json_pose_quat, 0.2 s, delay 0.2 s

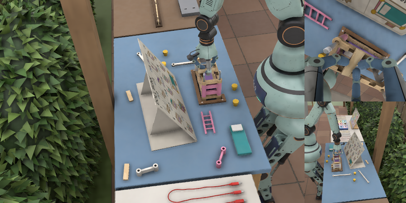R 287 -121 129, 0 3 -100, 1 -100 -3, 17, tips 0 -23 132, 10 9 130, -10 9 130. Base. Camera 518 1050 1164, 2 -70 -71, -99 8 -10
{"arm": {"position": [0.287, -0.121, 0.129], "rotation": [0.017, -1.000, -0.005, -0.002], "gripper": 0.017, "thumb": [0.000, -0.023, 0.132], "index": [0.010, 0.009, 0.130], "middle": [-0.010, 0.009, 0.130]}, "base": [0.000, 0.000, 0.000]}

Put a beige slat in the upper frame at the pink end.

{"arm": {"position": [0.287, -0.121, 0.126], "rotation": [0.015, -1.000, -0.006, -0.003], "gripper": 0.003, "thumb": [0.000, -0.017, 0.129], "index": [0.009, 0.005, 0.128], "middle": [-0.009, 0.005, 0.128]}}
